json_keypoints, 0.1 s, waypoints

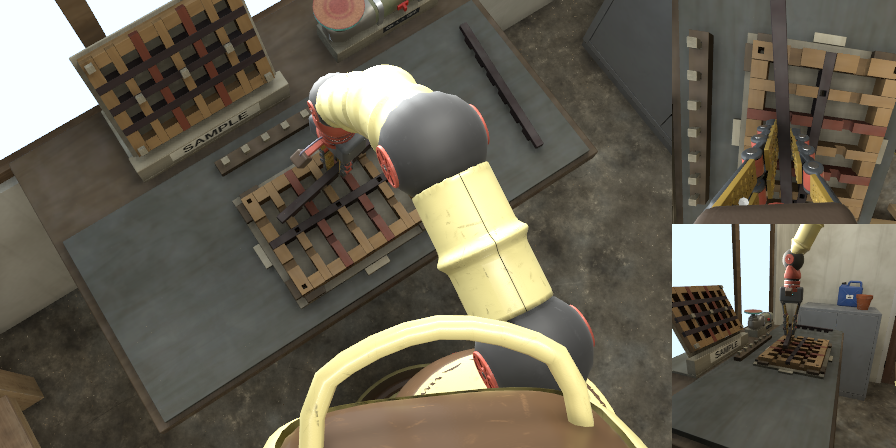R 580 169 106, 1 -1 -100, -82 -57 0, 15. Camera 73 236 1479, 28 -3 -96, -15 -99 -1
{"arm": {"points": [579.5, 170.0, 226.0, 594.8, 179.0, 106.0, 565.9, 158.9, 106.0]}}

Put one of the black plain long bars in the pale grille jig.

{"arm": {"points": [566.3, 199.6, 212.0, 575.9, 203.7, 92.1, 557.5, 195.3, 92.0]}}
